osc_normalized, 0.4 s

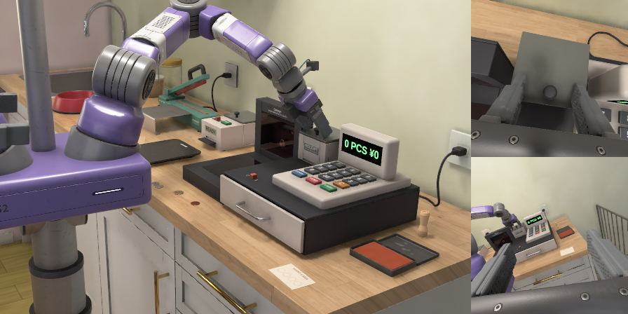R 428 -110 379, -1 100 -7, 98 0 -18, 94. L 80 642 183, -7 60 -80, 99 11 0, 62. Camera 1289 -206 606, -84 43 -33, 45 89 2

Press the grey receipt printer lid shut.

[0.000, 0.000, 0.000, 0.000, 0.000, 0.000, -1.00, 0.004, -0.019, 0.250, 0.000, 0.000, 0.000, -0.34]
